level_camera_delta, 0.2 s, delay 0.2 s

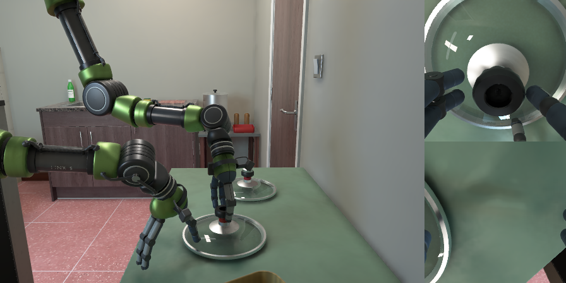R -101 411 645, -1 100 0, -76 0 -64, 126, tips 0 -75 145, 12 74 146, -12 74 146. L 26 367 754, -1 100 2, 27 2 -96, 61, tips 0 40 145, 12 -38 146, -12 -38 146. Base. Camera 447, 0 23 97, 100 1 0

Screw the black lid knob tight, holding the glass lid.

R500500500t500499500i500500500m500500500 L501499498498413498501t500500500i500500500m500500500 B500500500
